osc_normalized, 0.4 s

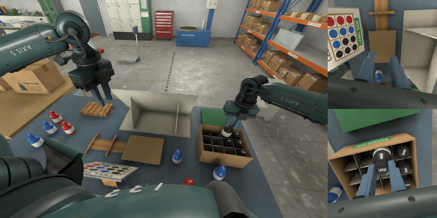R 556 -113 156, 1 0 -100, 23 -97 1, 23. L 330 348 324, 0 0 -100, 100 0 0, 27. Base. Head 23 43. Camera 106 32 586, 67 28 -68, 39 -92 0

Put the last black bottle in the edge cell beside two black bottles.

[-0.006, 0.000, -0.304, 0.000, 0.000, 0.000, 0.64, 0.000, 0.000, 0.000, 0.000, 0.000, 0.000, 0.51, 0.000, 0.000, 0.000, 0.000, 0.000]
